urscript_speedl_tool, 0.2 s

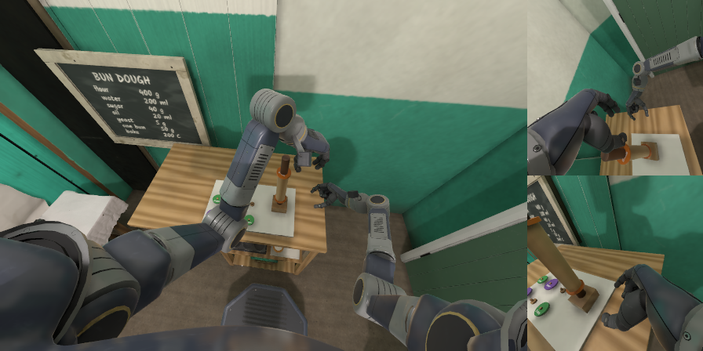R 218 711 394, -74 67 -3, -4 0 100, 37, tips 15 11 124, 15 82 125, 6 43 74, -10 40 66, -22 39 60. L 127 424 340, -1 100 5, -95 0 -31, 40, tips 15 -19 124, 24 -74 125, 6 -75 126, -10 -41 66, -21 -39 59. Base. Head 8 54. Camera 840, 0 81 59, 100 0 0

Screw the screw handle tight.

halt
